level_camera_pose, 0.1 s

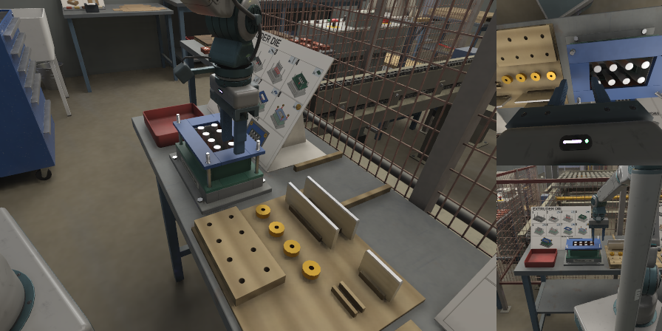R -21 297 508, 0 100 -1, -47 0 88, 46. Base. Camera 427, 2 57 82, 100 -3 0
R495574377500600499453500588046 B500500500

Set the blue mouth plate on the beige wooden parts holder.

R494577378500600500453500588049
